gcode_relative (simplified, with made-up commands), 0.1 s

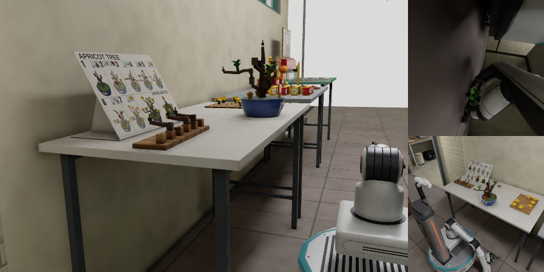R 302 -433 31, 84 -22 -50, 29 95 7, 61, tips 21 26 177, 34 108 178, 9 108 178, -14 57 94, -30 56 84. Base. Camera 152 1264 945, 39 -90 -19, -92 -40 -2

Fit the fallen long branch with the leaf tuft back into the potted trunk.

G91 G1 X0.0 Y0.0 Z0.0 A0.0 B0.0 C0.0 S55.7
M100 (thumb) -0.3 3.1 -0.1
M100 (index) 0.1 -3.0 0.5
M100 (middle) 0.0 -3.3 0.4
